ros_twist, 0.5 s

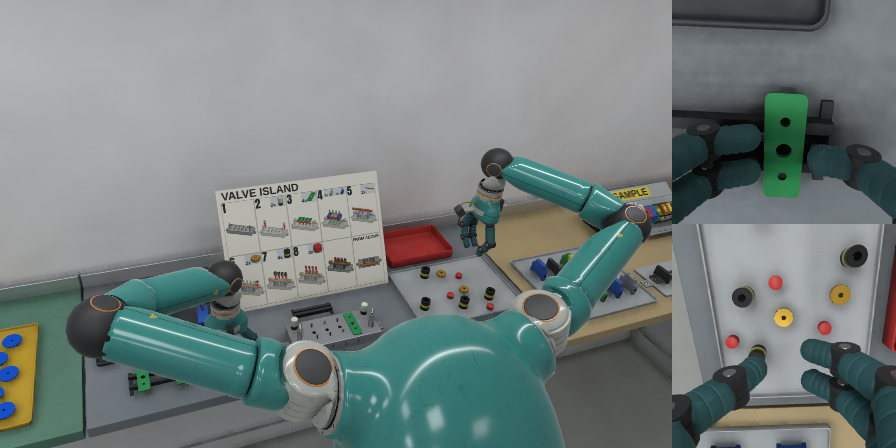R 434 -335 156, 0 0 -100, 100 1 0, 22, tips 0 -20 145, 12 19 146, -12 19 147. L 377 304 11, 0 0 -100, 1 -100 0, 27, tips 0 23 129, 12 -22 131, -12 -21 130. Base. Camera -485 438 982, 76 -32 -57, -35 -94 7

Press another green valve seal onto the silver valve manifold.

right_twist: {linear: {x: 0.000, y: 0.000, z: 0.000}, angular: {x: 0.00, y: 0.00, z: 0.00}}
right_gripper: {position: 0.022}
right_thumb: {thumb_x: 0.000, thumb_y: 0.000, thumb_z: 0.000}
right_index: {index_x: 0.000, index_y: 0.000, index_z: 0.000}
right_middle: {middle_x: 0.000, middle_y: 0.000, middle_z: 0.000}
left_twist: {linear: {x: 0.000, y: -0.001, z: -0.001}, angular: {x: 0.00, y: 0.00, z: 0.00}}
left_gripper: {position: 0.014}
left_thumb: {thumb_x: 0.000, thumb_y: -0.005, thumb_z: 0.000}
left_index: {index_x: 0.000, index_y: 0.013, index_z: -0.001}
left_middle: {middle_x: 0.000, middle_y: 0.013, middle_z: -0.001}
cmd_vel: {linear: {x: 0.000, y: 0.000}, angular: {z: 0.000}}
